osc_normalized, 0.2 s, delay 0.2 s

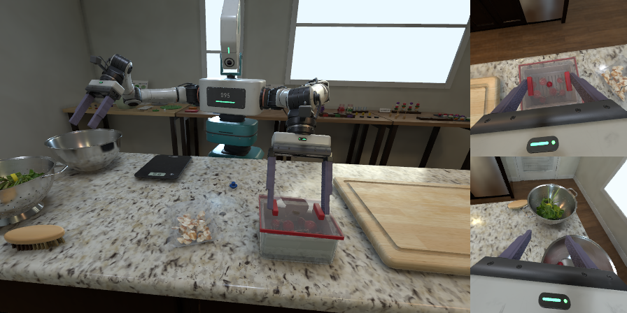R 657 -313 212, 70 -8 -71, -12 -99 0, 89. L 735 406 104, 53 10 -84, 25 -97 4, 111. Base. Camera 1171 401 391, -88 -29 -38, -33 95 2

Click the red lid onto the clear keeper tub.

[0.000, 0.000, 0.000, 0.000, 0.000, 0.000, -0.40, 0.002, -0.001, -0.045, 0.001, 0.009, 0.001, -0.65, 0.000, 0.000, 0.000]
